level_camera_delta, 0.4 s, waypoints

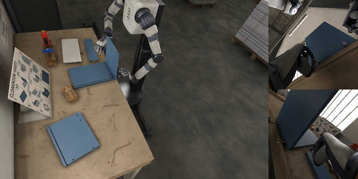R -151 973 1178, -18 88 -44, -34 -47 -82, 0, tips 21 44 80, 17 47 124, 6 44 75, -10 41 66, -23 39 60. L 24 1026 1015, -88 -11 -46, -10 99 -5, 0, tips 18 -37 106, 19 -54 108, 7 -45 63, -10 -43 56, -22 -42 51. Base. Camera 1888, 13 76 63, 99 -16 0

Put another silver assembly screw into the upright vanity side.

R500500500t501501500i500501501m500499500r500500501l500500500 L489500495500499501501t501496498i501505497m500500500r500500500l500500500 B500500500
